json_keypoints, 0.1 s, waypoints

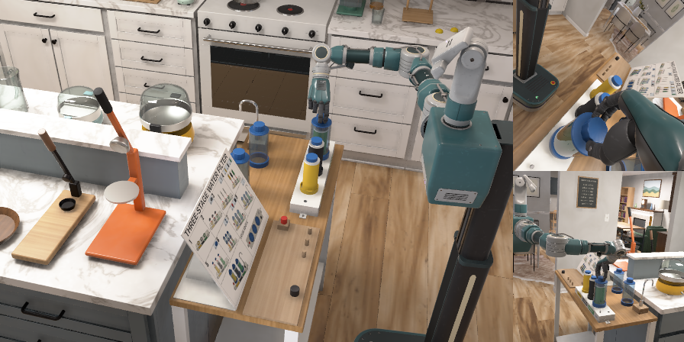R 409 -446 1077, 0 -1 -100, -6 100 -1, 34, tips 14 22 124, 25 71 125, 6 71 126, -10 40 61, -21 39 55. Base. Camera 415 1377 2185, 10 -79 -60, -99 -14 2
{"arm": {"points": [409.1, -445.1, 1196.7, 410.2, -473.2, 1077.0, 407.0, -419.2, 1076.5], "thumb": [14.1, 22.1, 124.1], "index": [24.6, 70.9, 125.2], "middle": [6.1, 71.4, 125.5], "ring": [-9.5, 40.0, 60.6], "little": [-21.1, 39.4, 55.2]}, "base": [0.0, 0.0, 0.000]}

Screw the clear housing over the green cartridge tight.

{"arm": {"points": [408.9, -446.4, 1198.7, 396.4, -462.1, 1078.8, 421.3, -430.6, 1078.7], "thumb": [17.1, 43.3, 119.0], "index": [23.0, 59.7, 122.5], "middle": [5.6, 58.9, 121.6], "ring": [-9.5, 41.0, 56.8], "little": [-21.2, 40.7, 52.5]}, "base": [0.4, 0.0, 0.000]}
